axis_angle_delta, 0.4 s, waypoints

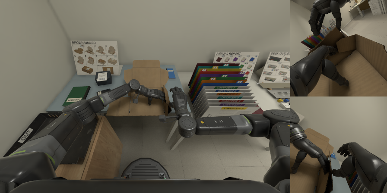R 452 -157 141, 72 8 -69, 69 -12 71, 64, tips 12 8 124, 21 87 125, 4 87 125, -13 87 122, -28 89 109. L 487 -92 36, 1 -36 -93, 8 93 -36, 96, tips 15 15 122, 21 -110 122, 4 -109 124, -12 -110 120, -28 -108 99. Base. Head 0 49. Camera 68 -1 587, 66 0 -75, 0 -100 0

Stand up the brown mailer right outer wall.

right position: 0.1 -5.8 -0.4; rotation: 1.00 -0.05 0.01 7.0; gripper: 6.4; thumb: 0.9 0.0 0.1; index: 0.0 -0.1 0.0; middle: 0.0 -0.1 0.0; ring: 0.0 -0.1 0.0; little: 0.0 0.0 0.0
left position: -0.1 -0.1 -1.1; rotation: -0.50 0.83 -0.24 0.6; thumb: 0.0 0.3 -0.1; index: 0.0 0.0 0.0; middle: -0.1 -0.5 -0.1; ring: 0.0 -0.3 -0.1; little: 0.0 -0.1 0.0
base: 0.0 0.0 0.0
